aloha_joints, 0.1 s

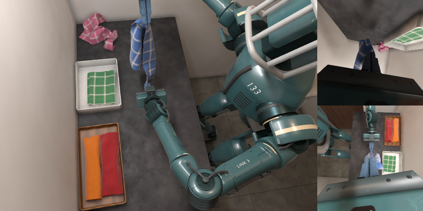R joints 107 50 -63 86 125 -108 -51, 424 -213 449, -3 51 -86, 96 24 11, 3. L joints 97 22 -113 102 -51 15 139, 428 -116 169, 3 -84 -54, 100 4 -1, 2. Torso joints 325. Camera 511 372 1063, -12 -40 -91, -99 15 6
[1.693, 0.386, -1.971, 1.774, -0.884, 0.256, 2.434, 0.02, 1.864, 0.879, -1.095, 1.499, 2.188, -1.887, -0.889, 0.03, 0.325]

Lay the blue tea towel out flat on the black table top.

[1.742, 0.409, -1.980, 1.811, -0.906, 0.311, 2.488, 0.00, 1.874, 0.898, -1.104, 1.527, 2.205, -1.891, -0.794, 0.05, 0.326]
